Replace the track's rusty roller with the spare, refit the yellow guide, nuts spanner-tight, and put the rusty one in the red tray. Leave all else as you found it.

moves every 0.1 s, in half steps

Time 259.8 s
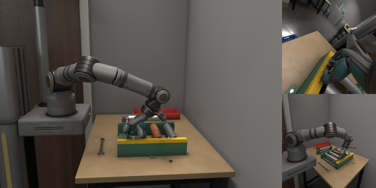C512 R493598474500600500400500505015t515520591i514558592m505537562e446525468

R504498501500650500500
R504500499502640500500e446518452
R502498498502600500500
hold
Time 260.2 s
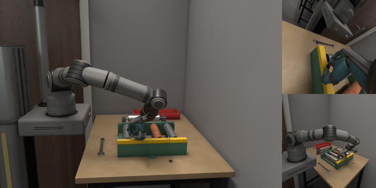C512 R493598474500600500431500572015t515520591i514558592m505537562e439528462

hold
hold
hold
Ri500499500
R500500500500502500500t500505500i501495500
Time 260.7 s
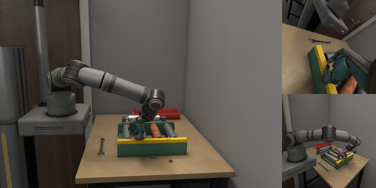C512 R493598474500600500438500578015t515520591i514558592m505537562e438528461

R500500502500504500500
Ri501495500
R500500500500500500500i500495500
Rt500502500i500495500
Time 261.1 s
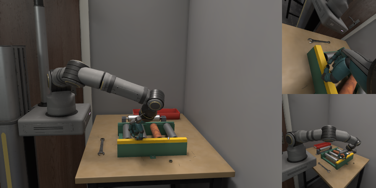C512 R493598474500600500439500579007t515525591i515552592m505537562e437527460

R500500500500496500500i500495500
R500500500500496500500t500503500i501495500
R500500500500494500500t500503500i500499500
Rt500499499i500499499
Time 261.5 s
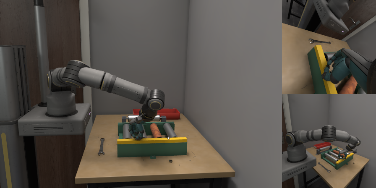C512 R493598474500600500437500578003t515527591i515549592m505537562e438528461

R502500500500492500500t500505497i501493496m500500499
R500500500500476502500t501511494i503487492m500500497
R500500500500450500500t502516491i504483489
R500500500500414500500m500500497
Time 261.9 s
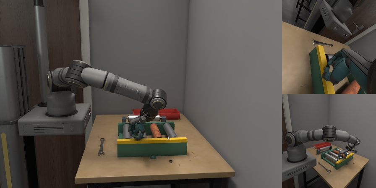C512 R493598474500600500429500570003t515527590i515549592m505537560e439528462

R498500500498384500500t502517491i504482489m500500497
R498500500498364500500i504482488
R498500500498354502500m500500497e527462538
R498500498500352502500t502517490
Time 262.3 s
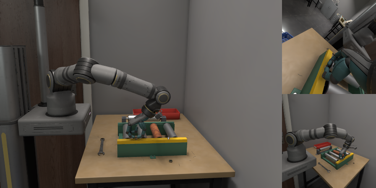C512 R493598474501600499400501500003t515527591i515548592m505537556e445525467

R498500498500350502500
R498502498500350502500m500500498
R498502498500350502500
R498502498500350502500e453444492
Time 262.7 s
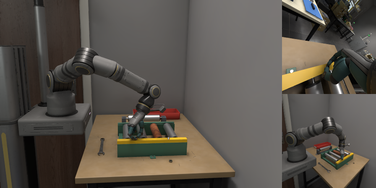C512 R493598474501600500432500427003t515527591i515548592m505537554e444516470

R498502498500350502500m500501498
R500502498500350502500
R500502498500350502500e414444483
R500502498500350502500
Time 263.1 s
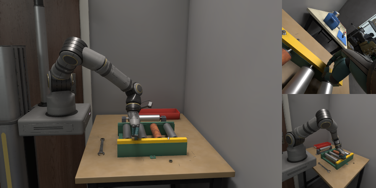C512 R493598473500600500508500400003t515527591i515548592m505538552e434507468

R500502498500350500500e394456480
R500502498500350500500
R500502500500352500500e395472488
R500502500500350502500
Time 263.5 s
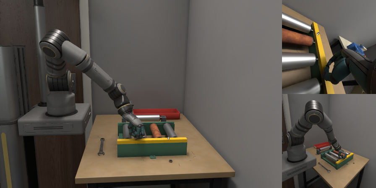C512 R493598473500600500578500438003t516527591i515548592m505538552e417500466

R498504502500352502500
R498506502500360500500
R500502500500370498500e559448574
R502500498503372496500
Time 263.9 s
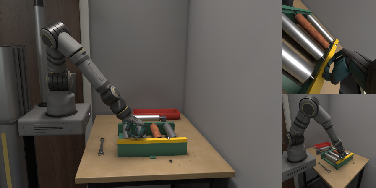C512 R494598474499600499600501501003t515527590i515549592m505538552e416492473

R502498500502366498500
R500500500502358500500
R500500500500354502500
R498502500497352504500
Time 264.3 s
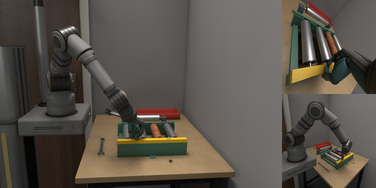C512 R494597474501600500564499577003t516527591i515548593m505538552e426495474

R498502500497350504500
R498502500498350502500
R498502500500350502500
R498502500500352502500
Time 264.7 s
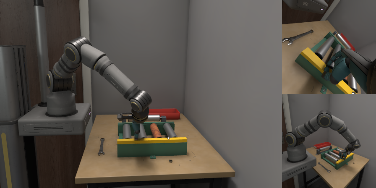C512 R493597474501600500486500599003t516527591i515548593m505538552e437506472

R498502498500352502500
R498502498500378502500t500509496i502491494
R498502498500422502500t501500500i500499500
R500502498t500499500i500501500
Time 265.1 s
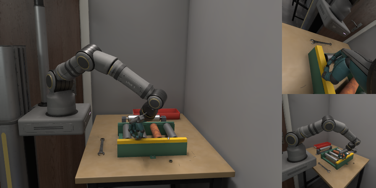C512 R493597474500600500433500574003t515527591i516548592m505538552e447513475

R500502498500492500500t500498500i499502500
R502502498500514500500t500497500i500503500
R502500498500536500500t500496500i500503500
R502500500500568500500t499492501i499510499m500499504
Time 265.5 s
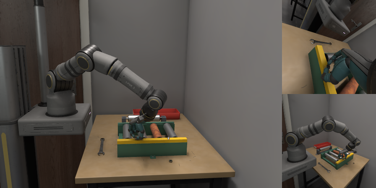C512 R493598474500600500437500578009t516523590i515551593m505538552e447513475

R502500500500602500500t499495500m500498506
R502500498500628500500t499498500i499506499m500499507
R502498498502642500500m500500505
R503498496502646498500t499501500i500499500m500501504
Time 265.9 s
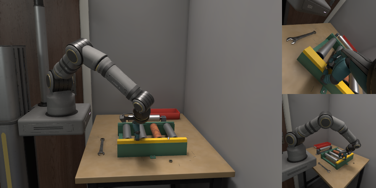C512 R494598474500600500499500600015t515520591i514559592m505536560e439507472

R501498496502648498500
R501498496500648500500m500500502
R501498496500648500500
R501500496500648500500
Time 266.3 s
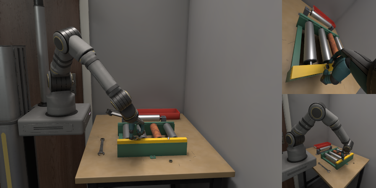C512 R494597474500600500573500569015t514520591i514558592m505537562e427497473

R499500494500648498500
R495504495500644500500
R490506497499636504500e415528440
R488502496501632504500e431552426
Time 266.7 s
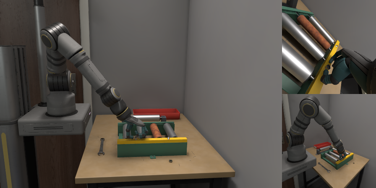C512 R493599474500600500600500497015t514520591i514558592m505536562e416493472

R493496495500634502500e473552442
R499492494498640498500e523542467
R501494496496644497500e568534489
R500496498496648499500
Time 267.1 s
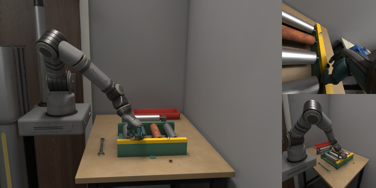C512 R493598473500600502570501429015t514520591i514558592m505536562e415501465

R500498500496648499500e607538512
R500498502498648502500
R499500504498648502500
R499498504498638502500e588552518
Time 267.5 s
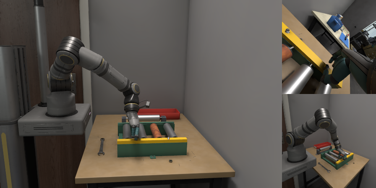C512 R492598473501600501496501400015t514520591i514558592m505536562e431507467

R499500504497598504500
hold
R500500502498520502500
hold
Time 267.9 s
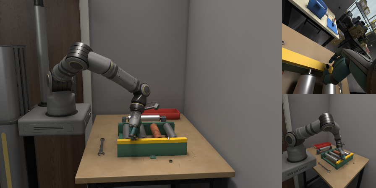C512 R492598474500600500463500407015t514520591i514558592m505536562e439512468

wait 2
Ri500499500
R500500498500500500500t501505500i501495500
R500502498500502500500
Ri501495500
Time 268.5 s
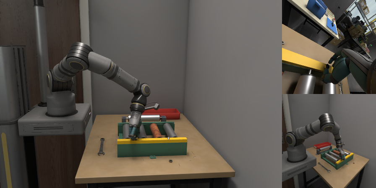C512 R492598473500600500463500407010t514523591i515554592m505536562e439512469

R500500500500500500500t500503500i500495500
R500500500500496500500i500495500
Rt499497500i500495500
R500500498500496500500i501495500
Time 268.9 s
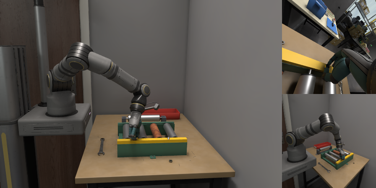C512 R492598474500600500464500407005t515525591i515549592m505536562e439512469

R500500498500496500500i501495500
R502500500500496500500t501503498i501497498
R502500500500492500500t501510496i501493495m500500498
R502500502500474500500t502515493i502489491m500500497
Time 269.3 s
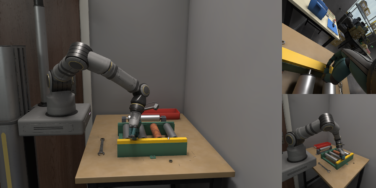C512 R492598473500600500465500406005t514524590i516547592m505536562e439512468

R502498500500450500500t502514494i503487491
R502498498500416500500t502515493i503485490m500500497
R502498498500388500500m500500497e429460485
R502500498500368500500
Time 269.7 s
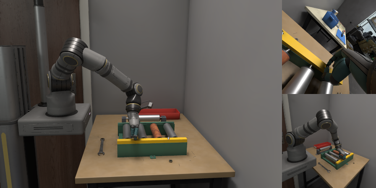C512 R492598473501600500503500400003t515526590i516547592m505537558e433507468

R502500498500360502500m500500497e400462481
R502500500500358502500
R502500502500358502500e401474489
R500500502500356500500m500500498
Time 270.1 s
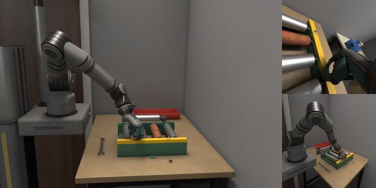C512 R493598473500600500572500430003t515526590i516547592m505537555e417501465

R500502502502358500500
R499504504500364500500
R502502502500374498500t501514493m500501499e556442578
R502498500501400496500
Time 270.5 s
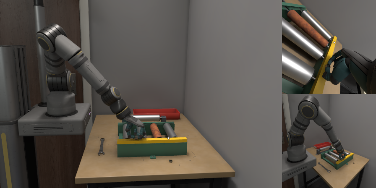C512 R493599473499600500600501491002t514528589i516548592m505537554e415494472

R500494498500438498500
hold
hold
hold
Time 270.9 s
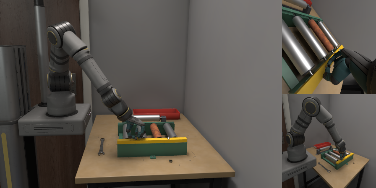C512 R494598473500600499596500527002t513528590i516547592m505538553e420491477

hold
R498498498502492500500t503511495i502486492
R500498500502482500500t503509496i502488493
R500498500500468500500t503507497i502489494
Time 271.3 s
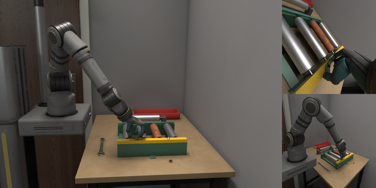C512 R493598474500600500595500531002t513528590i516548592m505538553e421491477

R502498500500460500500t502506498i501490494
R500496500500456500500t502505498
R500496498500454500500t502504498i502491495
R500496498500458500500
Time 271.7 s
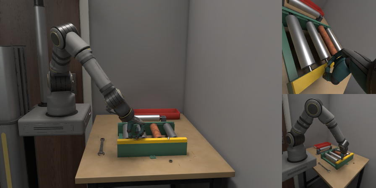C512 R494598474500600500587500550002t513528590i515548592m505538553e423493476

R500496498500464500500i502492495
R500494498t502503499
R500492498500488500500t501503499
R502488498
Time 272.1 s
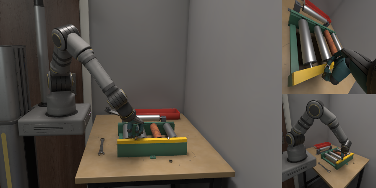C512 R493597474500600500575500566003t515526591i516546591m505538553e425494475

R504486497t500506497
R504484486
R504486470
R505490448i500495498
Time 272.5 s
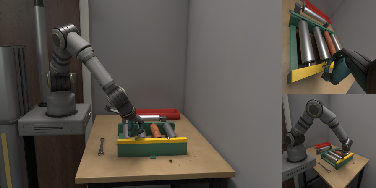C512 R493595472500600499575501566003t515526591i517545591m505538553e425493476

R507496430
R506508424
R505522430
R504546452
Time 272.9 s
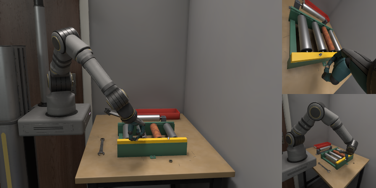C512 R494595461500600500575500566003t515526591i516546591m505538553e426498472

R504568472
R502584488
R501590496
R500584500
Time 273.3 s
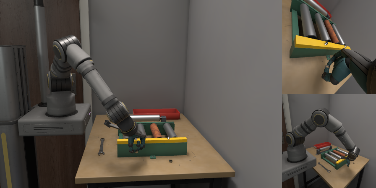C512 R495607457500600500575500566003t515526591i516546591m505538553e429506466

R500570500
R500550502
R500530500t500505498i500497499
Rt500502499i500499499
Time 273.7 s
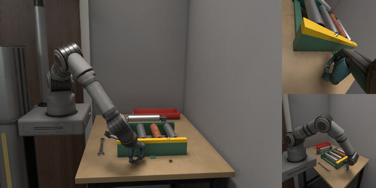C512 R494617457500600500575500566003t515526591i516546591m505538553e430512463

R502504500500498500500t500499500i500501500
Rt500498500i500501500
R502502502500496500500t500497500i500502500
R500502502t500497500i500503500
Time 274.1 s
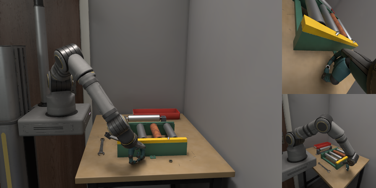C512 R495617457500600500574500567006t515524591i516547591m505538553e431513463

R500502500500496500500t500494501i499508500m500500501
R500500500t499495500i498510500m500499505
Rt500498500m500500505
Rt500501499m500500505
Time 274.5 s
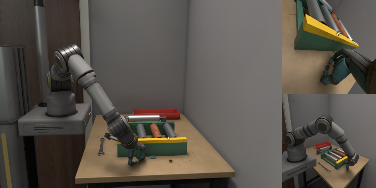C512 R495617457500600500573500568015t514519591i514556591m505537557e431513463

Ri500501501m500500505
Rt500502500
hold
R502492500m500500501
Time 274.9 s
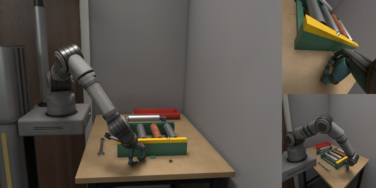C512 R495617457500600500573500568014t514521591i514558592m505537562e431513463

R502480500
R500454500
R500424500
R500398502
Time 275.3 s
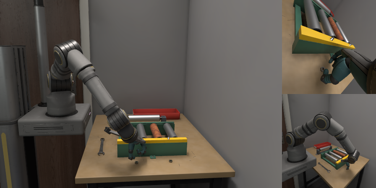C512 R495610457500600499573500568013t514521591i514558592m505537562e430509464

R502382502500502500500
R503386504502512500500
R507402507504528499500
R512428514506550497500
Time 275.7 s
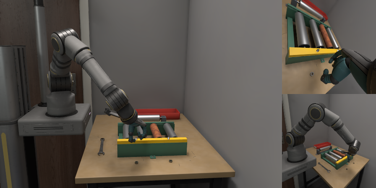C512 R495592458500600500579499562013t514521591i514558592m505537562e425498471

R517454520508574497500e475448549
R521474525511590495500e477452549
R525484527513600496500
R523488525513600496500
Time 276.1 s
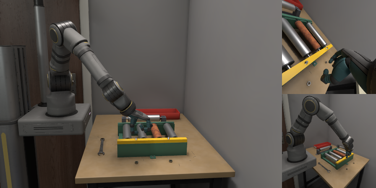C512 R498588462504600504597495525013t514521591i514558592m505537562e422490479

R521490523511594495500
R517494522510588497500
R517496524510590499500
R519492525510596499500
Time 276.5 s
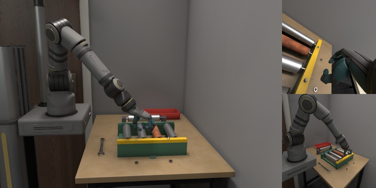C512 R502587466509599508594494468013t514521591i514558592m505537562e417488480

R523484525511600495500e491526460
R527480524509604493500e524518483
R527484526509604493500e549514498
R525486527509604495500e567516509
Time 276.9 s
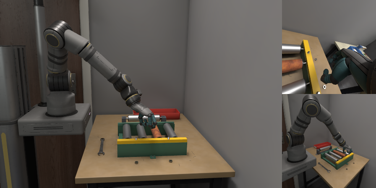C512 R506584470516598507562496422013t514521591i514558592m505537562e418492475

R523488527509600495500e575522512
R521490527508594497500
R517492522506576497500
R512494516504556499500
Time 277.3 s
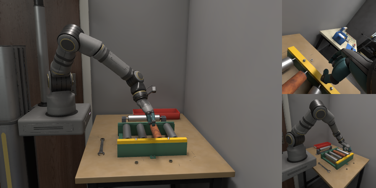C512 R509583474520598503521499402013t514521591i514558592m505537562e429495477

R507496509502532500500
R503498504502516500500
hold
hold
